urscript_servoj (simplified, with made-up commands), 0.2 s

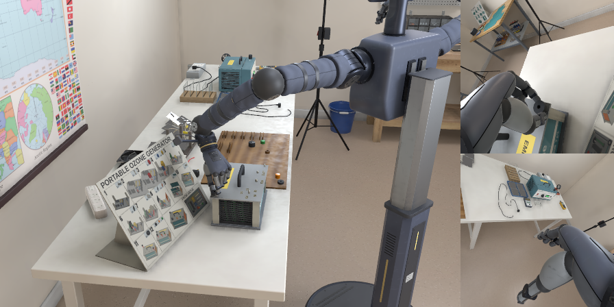R joints 40 123 -11 118 117 -70 19, 361 -411 545, 0 0 -100, 100 0 0, 96, tips 15 -12 123, 21 106 124, 4 106 125, -13 107 122, -28 104 102. L joints 36 95 -75 84 -92 88 -15, 203 660 132, -1 1 -100, 99 -11 -1, 9, tips 14 -31 123, 15 -65 125, 6 -45 62, -10 -43 56, -22 -42 51. Torso joints 921. Base. Camera -927 1446 909, 72 -55 -42, -60 -80 0
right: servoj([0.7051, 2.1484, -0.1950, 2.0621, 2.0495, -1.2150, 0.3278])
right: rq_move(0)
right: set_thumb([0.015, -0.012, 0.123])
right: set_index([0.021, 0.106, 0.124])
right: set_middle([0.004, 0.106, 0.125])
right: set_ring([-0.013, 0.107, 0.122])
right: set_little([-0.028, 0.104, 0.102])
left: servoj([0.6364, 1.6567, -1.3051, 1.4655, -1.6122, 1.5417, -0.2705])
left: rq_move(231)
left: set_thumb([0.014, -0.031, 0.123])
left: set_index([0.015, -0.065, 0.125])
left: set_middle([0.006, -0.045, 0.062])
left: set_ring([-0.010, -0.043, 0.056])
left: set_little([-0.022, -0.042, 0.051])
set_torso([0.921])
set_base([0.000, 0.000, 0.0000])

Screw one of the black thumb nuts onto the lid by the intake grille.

right: servoj([0.6998, 2.1501, -0.1860, 2.0604, 2.0525, -1.2171, 0.3299])
left: servoj([0.6951, 1.7383, -1.4180, 1.6838, -1.8830, 1.4025, -0.4701])
left: rq_move(255)
left: set_thumb([0.014, -0.043, 0.120])
left: set_index([0.017, -0.052, 0.121])
left: set_middle([0.006, -0.044, 0.063])
set_torso([0.920])
